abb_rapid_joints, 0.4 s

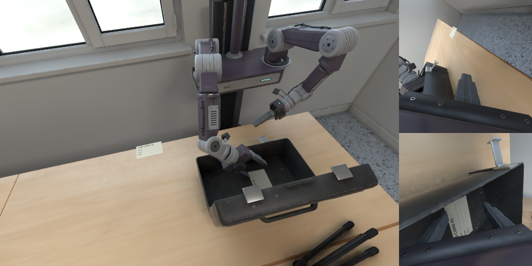R joints 15 69 73 57 58 -52, 541 -122 54, 14 70 -70, 0 71 71, 81. L joints 8 66 133 99 66 -99, 320 -17 72, 13 -90 -42, -24 39 -89, 0. Torso joints 628. Camera 885 -412 736, -65 13 -74, 24 97 -4
T_ROB_R: MoveAbsJ [14.7,69.0,73.1,56.8,58.4,-51.7], vmax, fine, tool0;
T_ROB_R: g_MoveTo 81.0;
T_ROB_L: MoveAbsJ [7.6,65.6,132.6,98.7,66.4,-99.2], vmax, fine, tool0;
T_ROB_L: g_MoveTo 0.0;
Set_torso [628.0];

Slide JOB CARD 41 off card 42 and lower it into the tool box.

T_ROB_R: MoveAbsJ [16.8,67.7,72.9,54.9,60.3,-51.0], vmax, fine, tool0;
T_ROB_L: MoveAbsJ [7.7,65.6,132.6,98.7,66.4,-99.3], vmax, fine, tool0;
